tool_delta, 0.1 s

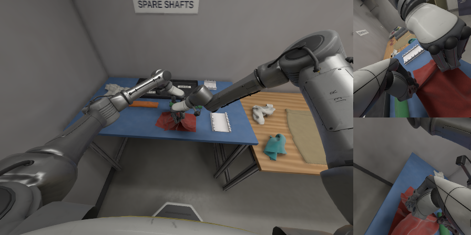R 2 542 457, -3 100 1, -98 -3 21, 0, tips 18 46 131, 25 51 135, 5 48 134, -11 51 132. L 14 543 583, 4 100 0, -100 4 9, 0, tips 18 -46 132, 26 -53 135, 6 -44 131, -11 -51 131. Base. Head 5 48. Camera 630, 0 75 66, 100 0 0

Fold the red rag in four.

R501495489500500500500t503529484i493479489m500492495 L499495488500500500500t503470483i493523488m500504497 B500500500
